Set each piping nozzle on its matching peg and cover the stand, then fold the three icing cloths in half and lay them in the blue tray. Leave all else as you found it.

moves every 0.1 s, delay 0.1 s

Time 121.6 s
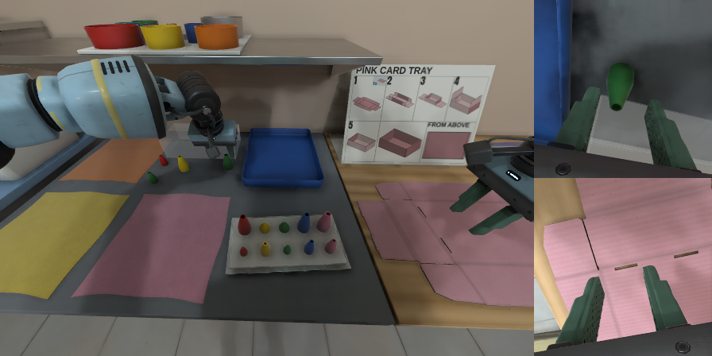C544 R593573296499600500502500600038e641532237 L467585360500594535400499502043e407524292 E502544

L501510503
L501512504
L501513505
L500514505
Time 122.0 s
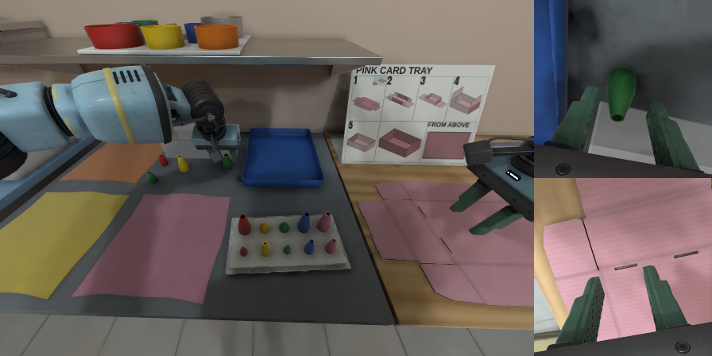C544 R593573296499600500502500600038e641532237 L468590362500594534400499502046e409527294 E502544

L500513504500500499500
L501511504
L501509503
L501506502
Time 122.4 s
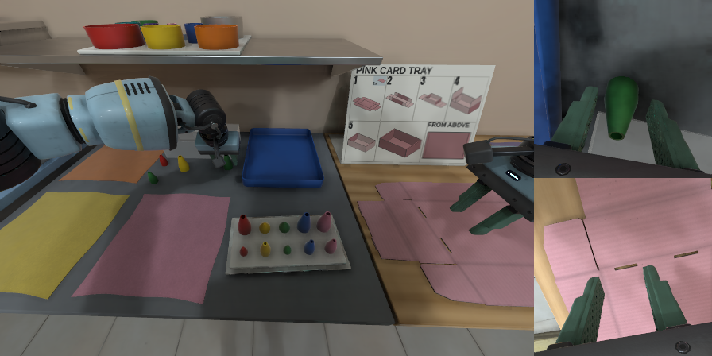C544 R593573296499600500502500600038e641532237 L468595364500594534400500502046e410530295 E502544

L500503501
hold
hold
hold
L500500500500500500495
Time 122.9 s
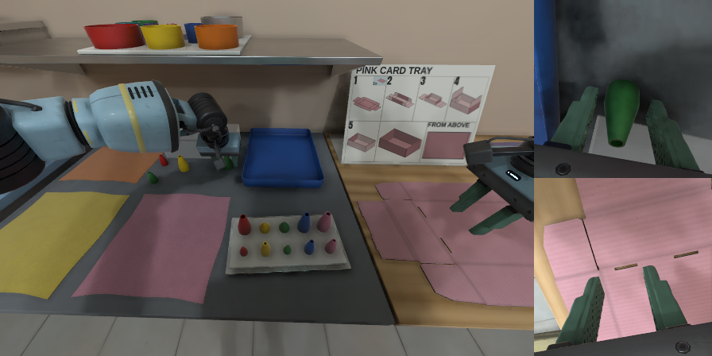C544 R593573296499600500502500600038e641532237 L468596364500594534400500502046e410530295 E502544

hold
L500500500500500500495
hold
L500500500499500500495
